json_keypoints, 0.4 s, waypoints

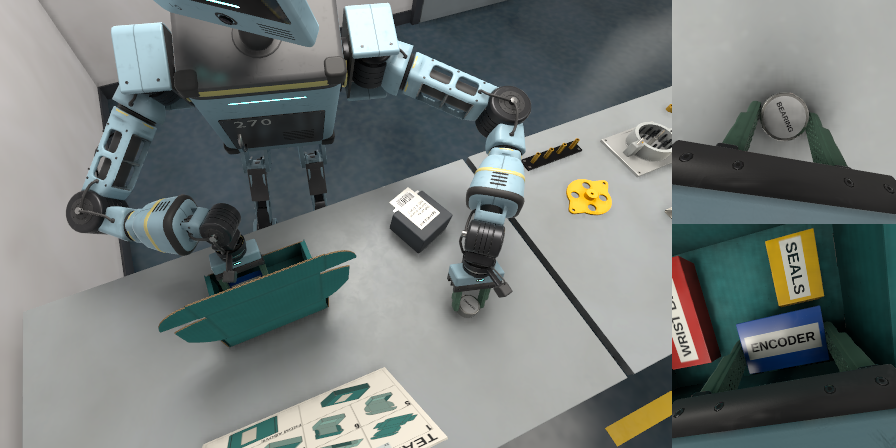R 462 -113 25, 31 8 -95, 26 -97 1, 85. L 587 423 24, 39 0 -92, -1 -100 -1, 54. Base. Camera 821 56 906, -49 7 -87, 14 99 0
{"right": {"points": [425.4, -122.1, 138.5, 448.6, -62.4, 24.3, 476.0, -163.7, 25.1]}, "left": {"points": [539.6, 422.8, 133.9, 586.1, 386.1, 23.3, 587.2, 459.6, 23.8]}, "base": [0.0, 0.0, 0.000]}

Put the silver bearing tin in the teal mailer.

{"right": {"points": [425.5, -122.1, 137.9, 447.1, -55.4, 23.8, 478.2, -170.4, 24.6]}, "left": {"points": [539.4, 422.4, 135.1, 586.3, 393.1, 24.5, 587.1, 452.0, 25.0]}, "base": [-0.2, 0.1, 0.000]}
